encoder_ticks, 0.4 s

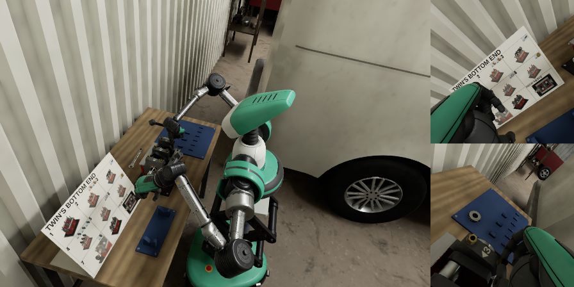R joints 130 21 -118 105 102 -104 158, 445 -119 176, 0 0 -100, 7 -100 0, 1, tips 17 35 106, 19 57 108, 6 45 63, -10 43 56, -22 42 51. L joints 106 101 -67 134 90 -82 33, 381 340 281, 0 1 -100, -100 1 0, 22, tips 15 -21 124, 15 -72 125, 6 -43 74, -10 -40 66, -21 -39 60. Torso joints 229. Base. Camera 96 935 1112, 9 -77 -63, -96 -23 14
3530,2291,704,3244,3213,866,3848,1,17,35,106,19,57,108,6,45,63,-10,43,56,-22,42,51,3253,3196,1280,3574,3068,1115,2429,22,15,-21,124,15,-72,125,6,-43,74,-10,-40,66,-21,-39,60,229,0,0,2048

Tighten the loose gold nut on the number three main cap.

3533,2300,706,3261,3191,874,3813,3,17,33,106,18,58,108,6,44,63,-10,43,55,-21,42,51,3253,3195,1280,3573,3068,1115,2429,22,15,-21,124,15,-73,125,6,-44,73,-10,-40,66,-21,-39,60,229,0,0,2048
